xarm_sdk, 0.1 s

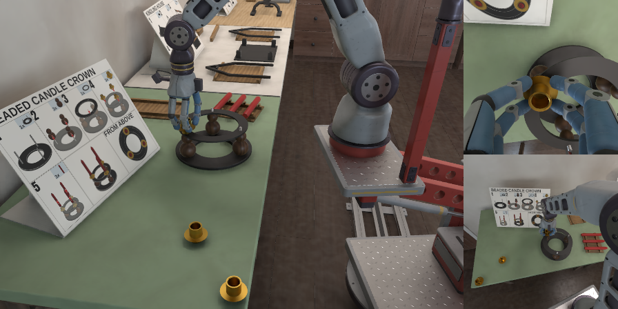R 795 -2 115, 0 1 -100, -36 -93 -1, 22, tips 19 -18 146, 18 20 146, -18 21 146, -18 -22 146. Base. Camera 723 1045 644, -4 -85 -52, -100 5 0
arm.set_servo_cartesian([795.3, -1.7, 115.2, -179.6, 0.1, -21.4])
arm.set_gripper_position(150)
arm.move_thumb(19.0, -18.4, 146.0)
arm.move_index(18.4, 19.9, 146.0)
arm.move_middle(-18.4, 20.8, 145.9)
arm.move_ring(-18.4, -21.8, 146.1)
base.move(0.0, 0.0, 0.0)

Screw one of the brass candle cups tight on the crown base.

arm.set_servo_cartesian([795.3, -1.7, 116.2, -179.6, 0.0, -21.9])
arm.set_gripper_position(189)
arm.move_thumb(18.0, -24.4, 146.0)
arm.move_index(18.4, 23.9, 146.0)
arm.move_middle(-18.4, 23.8, 145.9)
arm.move_ring(-18.4, -23.8, 146.1)
base.move(0.0, 0.2, 0.0)
